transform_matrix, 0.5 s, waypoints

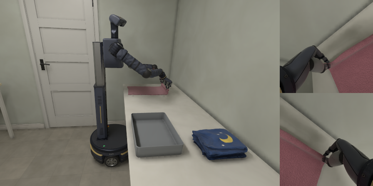R 640 4 71, 4 0 -100, 100 0 4, 0, tips 15 36 125, 17 51 125, 6 45 62, -10 43 56, -22 42 51. L 635 242 71, 4 0 -100, -100 0 -4, 0, tips 15 -38 125, 16 -53 126, 7 -45 63, -10 -43 56, -22 -42 51. Base. Camera 118 -1544 592, 12 93 -35, 99 -11 4
right matrix: 0.001 0.999 0.043 0.640 1.000 -0.001 0.000 0.004 0.000 0.043 -0.999 0.071; gripper: 0.000; thumb: 0.015 0.036 0.125; index: 0.017 0.051 0.125; middle: 0.006 0.045 0.062; ring: -0.010 0.043 0.056; little: -0.022 0.042 0.051
left matrix: 0.004 -0.999 0.044 0.635 -1.000 -0.004 0.002 0.242 -0.002 -0.044 -0.999 0.071; gripper: 0.000; thumb: 0.015 -0.038 0.125; index: 0.016 -0.053 0.126; middle: 0.007 -0.045 0.063; ring: -0.010 -0.043 0.056; little: -0.022 -0.042 0.051
base: 0.000 0.000 0.000

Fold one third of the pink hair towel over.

right matrix: 0.002 0.995 0.104 0.601 1.000 -0.002 -0.001 0.003 -0.001 0.104 -0.995 0.107; thumb: 0.019 0.068 0.109; index: 0.023 0.020 0.108; ring: -0.011 0.044 0.056; little: -0.021 0.041 0.051
left matrix: -0.004 -0.995 0.102 0.597 -1.000 0.004 -0.002 0.241 0.001 -0.102 -0.995 0.106; thumb: 0.019 -0.071 0.109; index: 0.024 -0.019 0.107; little: -0.021 -0.041 0.051
